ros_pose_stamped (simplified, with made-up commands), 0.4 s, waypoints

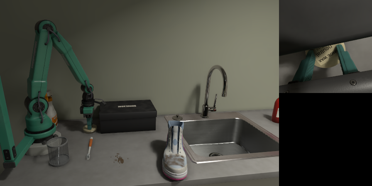R 216 129 35, 0 0 -100, 0 -100 0, 43. Camera 354 -912 542, 13 95 -30, 99 -14 0
pose: {position: {x: 0.2161, y: 0.1290, z: 0.0346}, orientation: {x: 1.000, y: 0.000, z: 0.000, w: 0.000}}
gripper: {position: 0.0434}

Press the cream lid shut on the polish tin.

pose: {position: {x: 0.2152, y: 0.1287, z: 0.0555}, orientation: {x: 1.000, y: -0.029, z: -0.003, w: 0.001}}
gripper: {position: 0.0419}
